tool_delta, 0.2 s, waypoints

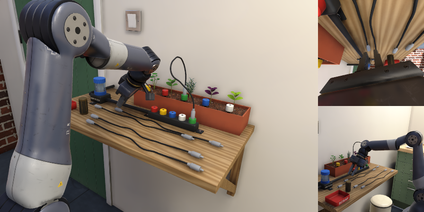R -132 307 805, -43 80 41, -44 21 -87, 19. Base. Camera 1210, 1 37 93, 100 -4 0

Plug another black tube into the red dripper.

R487487515495486522500
